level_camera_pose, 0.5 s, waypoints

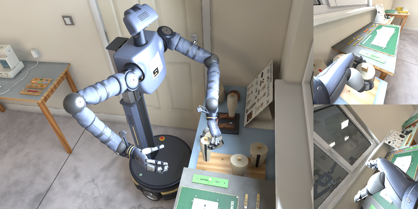R -124 1018 759, 99 9 12, 13 -12 -98, 96, tips 15 -12 123, 21 106 124, 4 106 125, -13 107 122, -28 104 102. L 89 1260 995, -50 82 -27, -48 0 88, 54, tips 15 -10 124, 21 -78 125, 3 -82 126, -13 -79 122, -28 -75 110. Base. Camera 1477, -10 68 73, 99 15 0
R469754440599509512513488402096t500500500i500500500m500500500r500500500l500500500 L522815499450582473452500588054t500500500i500500500m500500500r500500500l500500500 B500500500

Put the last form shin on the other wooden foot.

L543808529450582472450500587039t500477497i499509498m501508499r501504499
